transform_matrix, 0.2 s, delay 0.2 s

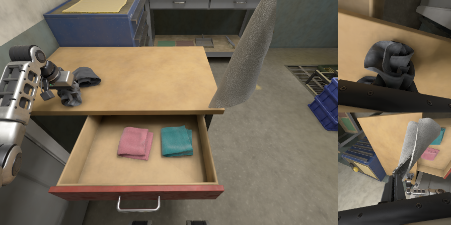R 463 -204 1188, 49 51 -70, -82 -1 -58, 3. L 579 394 817, 32 0 -95, -2 100 0, 26. Base. Head 0 49. Camera 118 0 1229, 66 0 -75, 0 -100 0
right matrix: 0.300 -0.818 0.491 0.463 -0.859 -0.008 0.512 -0.204 -0.415 -0.575 -0.705 1.188; gripper: 0.003
left matrix: -0.949 -0.021 0.315 0.579 -0.020 1.000 0.004 0.394 -0.315 -0.002 -0.949 0.817; gripper: 0.026
base: 0.000 0.000 0.000
head: -0.001 0.851

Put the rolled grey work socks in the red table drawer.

right matrix: 0.300 -0.819 0.489 0.463 -0.859 -0.008 0.512 -0.204 -0.415 -0.574 -0.706 1.187; gripper: 0.000
left matrix: -0.950 -0.018 0.311 0.577 -0.019 1.000 0.000 0.393 -0.311 -0.006 -0.950 0.823
head: -0.003 0.853
